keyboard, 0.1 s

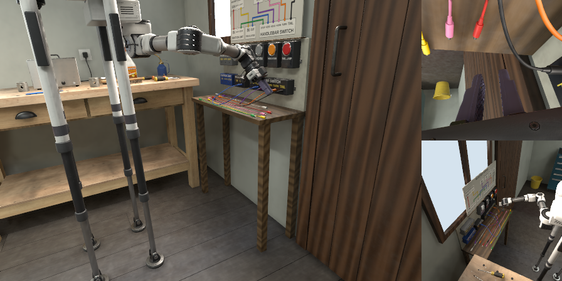R 268 196 1220, 52 78 -35, 56 -1 83, 20. Base. Camera 1061, -2 33 94, 100 5 0

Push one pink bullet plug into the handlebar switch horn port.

> a5 f6 s4 e4
